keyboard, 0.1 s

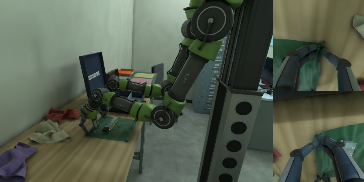R -195 506 1022, 1 100 0, 98 -1 -18, 0, tips 0 -6 145, 12 3 147, -12 2 147. L -236 519 825, 0 100 0, -98 0 18, 10, tips 0 14 145, 12 -13 146, -12 -13 146. Base. Camera 1356, 1 31 95, 100 -5 0

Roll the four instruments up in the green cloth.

L> x8 index 0 2 0 middle 0 1 0
